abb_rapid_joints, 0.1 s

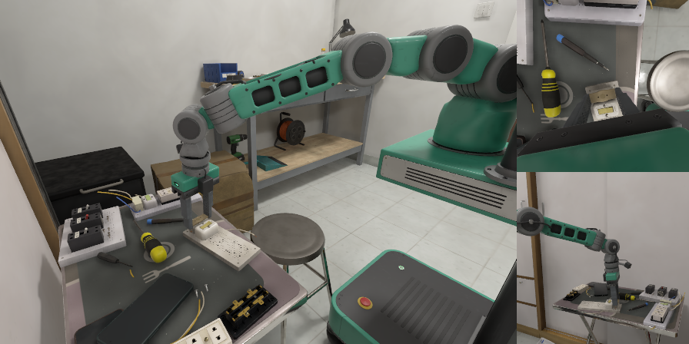R joints -59 75 4 35 10 60 36, 444 569 47, 12 3 -99, 24 -97 0, 54. Torso joints 404. Camera -110 780 435, 73 -55 -41, -61 -79 -2
MoveAbsJ [-58.9,75.5,4.0,35.0,9.8,60.2,36.4], vmax, fine, tool0;
g_MoveTo 53.8;
Set_torso [404.5];

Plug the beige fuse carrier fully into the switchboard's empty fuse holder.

MoveAbsJ [-58.9,75.5,4.0,35.0,9.8,60.2,36.3], vmax, fine, tool0;
g_MoveTo 65.8;
